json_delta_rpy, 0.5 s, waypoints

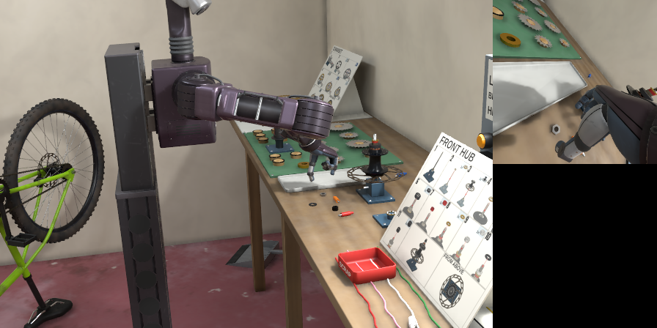R 427 -32 63, -1 2 -100, 92 39 0, 42, tips 13 0 102, 13 73 101, 5 36 63, -8 33 55, -18 33 50. Base. Camera -22 -1746 673, 12 94 -30, 99 -15 -6

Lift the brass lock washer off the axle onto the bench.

{"arm": {"position": {"x": 13.0, "y": -5.8, "z": 62.9}, "rotation": {"roll": 4.6, "pitch": 2.0, "yaw": 0.1}, "grip": 0.24, "thumb": {"thumb_x": -0.3, "thumb_y": 15.7, "thumb_z": -11.8}, "index": {"index_x": 0.2, "index_y": -11.1, "index_z": -10.2}, "middle": {"middle_x": -0.1, "middle_y": 0.1, "middle_z": -0.2}, "ring": {"ring_x": 0.0, "ring_y": 0.0, "ring_z": 0.1}, "little": {"little_x": -0.1, "little_y": 0.8, "little_z": -1.6}}, "base": {"forward": 0.0, "left": 0.2, "turn_left": 0.0}}
